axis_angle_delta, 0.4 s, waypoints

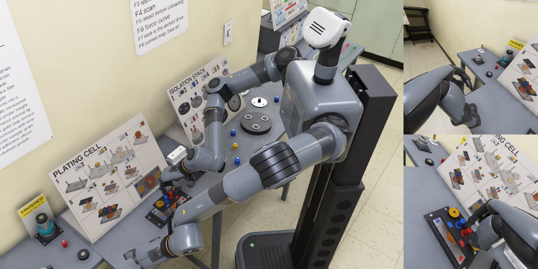R 547 45 79, 0 0 -100, 94 -34 0, 1, tips 13 35 123, 25 61 124, 6 45 63, -14 43 56. L 636 309 130, 24 -60 -77, -86 -49 12, 23, tips 17 -19 108, 26 -73 109, 6 -44 75, -13 -41 67. Base. Camera 505 948 1167, -6 -74 -67, -100 8 0

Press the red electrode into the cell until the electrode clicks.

right position: 0.0 0.0 0.0; gripper: 3.4; thumb: 0.4 -2.5 0.1; index: 0.2 2.4 0.1; middle: 0.0 -0.1 0.9; ring: 0.0 -0.3 0.8
left position: 0.0 0.0 0.0; gripper: 2.3; thumb: 0.0 0.0 0.0; index: 0.0 0.0 0.0; middle: 0.0 -0.1 0.0; ring: 0.0 0.0 0.0
